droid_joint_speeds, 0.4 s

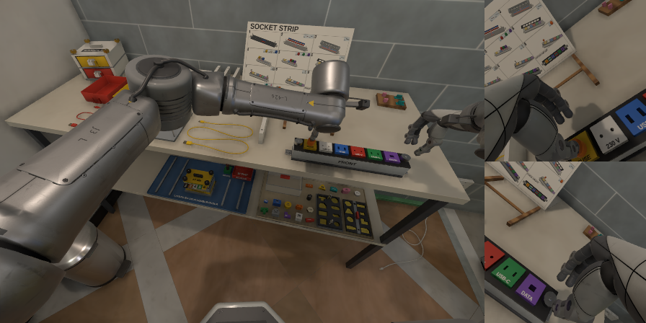R joints 27 106 -45 126 56 -44 66, 535 -512 958, 0 -1 -100, 98 -18 1, 28, tips 15 28 134, 25 73 136, 7 73 135, -11 43 71. L joints 93 7 -84 80 58 -72 86, 629 -249 938, -6 0 -100, -97 25 6, 34, tips 14 -25 134, 26 -76 135, 7 -75 135, -11 -43 71. Torso joints 671. Base. Camera 129 -4 1367, 66 -2 -75, -3 -100 0

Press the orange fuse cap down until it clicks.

[-0.01, 0.03, 0.00, 0.03, -0.03, 0.02, 0.04, 0.73, 0.000, 0.000, 0.000, 0.000, 0.000, 0.000, 0.000, 0.000, 0.000, 0.000, 0.000, 0.000, 0.09, 0.06, 0.11, 0.09, 0.08, -0.11, -0.03, 0.70, 0.001, 0.002, -0.002, 0.000, 0.000, 0.000, 0.000, 0.000, 0.000, 0.000, 0.000, 0.000, 0.002, 0.000, 0.000, 0.000]
